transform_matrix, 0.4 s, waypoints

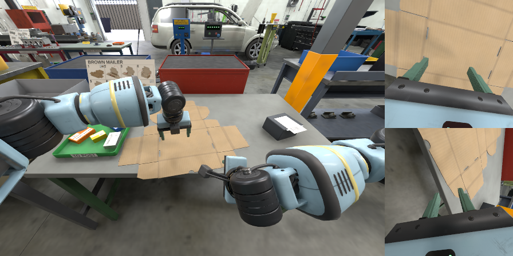R 445 -112 73, 66 -2 -75, 75 -6 66, 44. L 602 70 86, 23 4 -97, 18 -98 0, 95. Base. Head 0 41. Camera 215 0 466, 75 0 -66, 0 -100 0
right matrix: 0.059 0.747 0.662 0.445 0.998 -0.065 -0.015 -0.112 0.031 0.661 -0.750 0.073; gripper: 0.044
left matrix: 0.955 0.181 0.235 0.602 0.176 -0.984 0.042 0.070 0.239 0.001 -0.971 0.086; gripper: 0.095
base: 0.000 0.000 0.000
head: -0.001 0.721

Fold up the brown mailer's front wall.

right matrix: 0.006 0.732 0.682 0.423 1.000 -0.008 0.001 -0.105 0.006 0.682 -0.732 0.034
left matrix: 0.952 0.185 0.244 0.587 0.181 -0.983 0.041 0.058 0.247 0.005 -0.969 0.020
head: 0.002 0.717
